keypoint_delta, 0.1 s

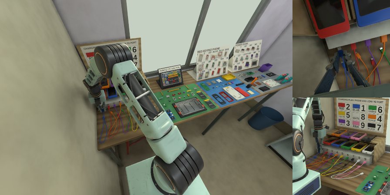R -338 663 486, -9 99 6, 94 7 32, 14. Base. Camera 708, 0 74 68, 100 0 0

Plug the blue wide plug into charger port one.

R497500507507501502493500498 B500500500
